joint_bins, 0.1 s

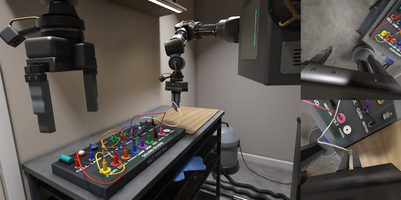R joints 103 41 -122 132 -61 -10 120, 400 -258 149, 5 7 -100, 82 -57 0, 11. L joints -49 134 40 108 -65 21 144, 490 400 285, 0 0 -100, 0 -100 0, 110. Torso joints 755. Base. Camera 276 676 364, 26 -95 -19, -97 -25 -5

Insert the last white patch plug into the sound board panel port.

115 135 133 126 146 113 114 0 128 128 128 128 128 128 129 255 128 128 128 128
